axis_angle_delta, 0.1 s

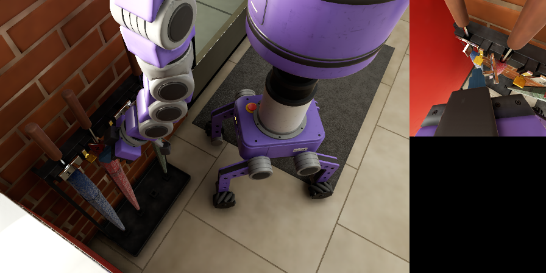R 549 263 681, 67 2 -74, 2 -100 0, 0. Base. Camera 335 637 1370, -4 -51 -86, -100 10 -1

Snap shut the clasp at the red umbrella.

position: 0.1 -2.0 0.0; rotation: -0.46 -0.15 -0.87 0.2
base: 0.0 0.0 0.0
